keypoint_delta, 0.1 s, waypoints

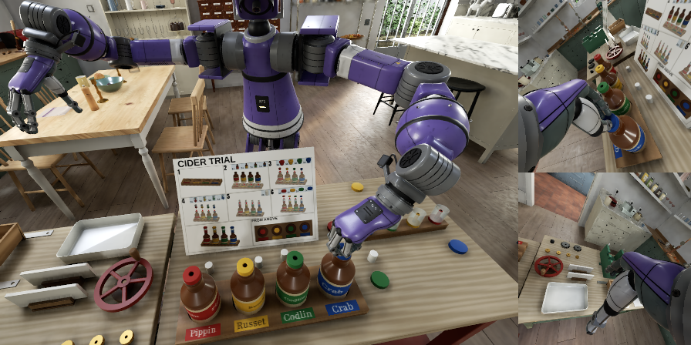R -519 234 538, 0 100 0, -36 0 -93, 96, tips 15 -12 123, 21 106 124, 4 106 125, -13 107 122. L 171 446 294, -1 100 0, 96 1 30, 9, tips 16 -37 123, 23 -60 125, 7 -61 125, -10 -41 66. Base. Camera 643, -2 62 78, 100 4 0

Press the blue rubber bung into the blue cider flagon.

R500499499t500500500 L501501500519499507485500496t498513503i501494502m500498501r500500500 B500500500
